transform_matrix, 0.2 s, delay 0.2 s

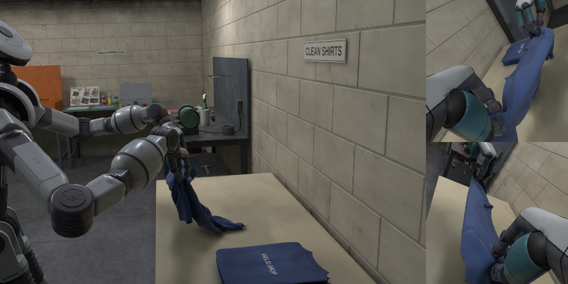R 633 -180 278, 11 14 -98, 66 73 18, 1, tips 18 48 152, 31 68 155, 5 71 156. L 715 173 286, 8 -15 -98, -46 87 -17, 0, tips 23 -51 151, 31 -69 156, 6 -63 153. Base. Camera 233 -1720 774, 33 92 -22, 94 -34 -3
right matrix: -0.741 0.662 0.112 0.633 0.671 0.729 0.135 -0.180 0.008 0.175 -0.984 0.278; gripper: 0.001; thumb: 0.018 0.048 0.152; index: 0.031 0.068 0.155; middle: 0.005 0.071 0.156
left matrix: -0.883 -0.462 0.082 0.715 -0.469 0.870 -0.152 0.173 -0.002 -0.173 -0.985 0.286; gripper: 0.000; thumb: 0.023 -0.051 0.151; index: 0.031 -0.069 0.156; middle: 0.006 -0.063 0.153
base: 0.000 0.000 0.000

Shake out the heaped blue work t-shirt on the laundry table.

right matrix: -0.731 0.673 0.114 0.633 0.682 0.719 0.134 -0.181 0.008 0.176 -0.984 0.287; gripper: 0.000; thumb: 0.026 0.080 0.138; index: 0.029 0.044 0.144; middle: 0.006 0.057 0.148
left matrix: -0.883 -0.461 0.087 0.715 -0.469 0.869 -0.159 0.175 -0.003 -0.181 -0.983 0.295; thumb: 0.026 -0.080 0.138; index: 0.028 -0.043 0.143; middle: 0.007 -0.055 0.148
